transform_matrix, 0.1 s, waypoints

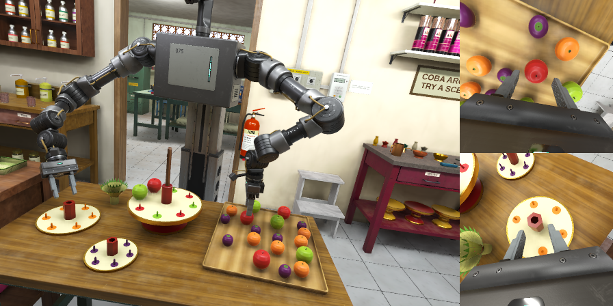R 501 -297 90, 32 56 -77, 86 -50 0, 46. L 257 341 76, 0 0 -100, -97 -24 0, 67. Base. Camera 1208 440 578, -94 -20 -29, -25 96 13
right matrix: 0.389 0.864 0.321 0.501 0.661 -0.504 0.556 -0.297 0.642 -0.004 -0.767 0.090; gripper: 0.046
left matrix: 0.235 -0.972 0.001 0.257 -0.972 -0.235 -0.001 0.341 0.001 -0.001 -1.000 0.076; gripper: 0.067
base: 0.000 0.000 0.000

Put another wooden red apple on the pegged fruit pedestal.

right matrix: 0.392 0.861 0.324 0.501 0.661 -0.508 0.552 -0.298 0.640 -0.002 -0.768 0.091
left matrix: 0.238 -0.971 -0.005 0.257 -0.971 -0.238 0.000 0.340 -0.001 0.005 -1.000 0.046
base: 0.001 0.000 0.000
